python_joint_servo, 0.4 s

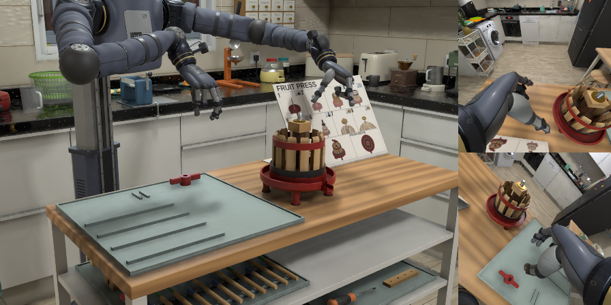R joints 64 43 -76 131 35 -100 89, 457 -135 220, 1 0 -100, 98 -19 1, 51, tips 15 14 124, 24 80 125, 6 80 126, -10 40 66, -21 40 59. L joints 76 35 -82 65 89 -37 37, 728 138 237, 0 -57 -82, -100 0 0, 70, tips 15 12 123, 15 -103 125, 6 -44 74, -10 -40 66, -21 -39 59. Torso joints 880. Base. Camera 1230 -1312 499, -49 83 -27, 86 51 0
right.servo_j([1.112, 0.744, -1.326, 2.284, 0.607, -1.747, 1.548])
right.gripper.move(0.051)
right.move_thumb(0.015, 0.014, 0.124)
right.move_index(0.024, 0.080, 0.125)
right.move_middle(0.006, 0.080, 0.126)
right.move_ring(-0.010, 0.040, 0.066)
right.move_little(-0.021, 0.040, 0.059)
left.servo_j([1.331, 0.608, -1.427, 1.133, 1.554, -0.646, 0.643])
left.gripper.move(0.070)
left.move_thumb(0.015, 0.012, 0.123)
left.move_index(0.015, -0.103, 0.125)
left.move_middle(0.006, -0.044, 0.074)
left.move_ring(-0.010, -0.040, 0.066)
left.move_little(-0.021, -0.039, 0.059)
torso.move(0.880)
base.move(0.000, 0.000, 0.000)

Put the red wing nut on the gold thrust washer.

right.servo_j([0.902, 0.754, -1.480, 2.293, 0.341, -1.789, 1.804])
right.move_ring(-0.010, 0.040, 0.065)
left.servo_j([1.329, 0.607, -1.427, 1.130, 1.554, -0.645, 0.641])
left.move_index(0.015, -0.105, 0.124)
left.move_middle(0.006, -0.044, 0.073)
left.move_little(-0.022, -0.039, 0.058)
torso.move(0.881)
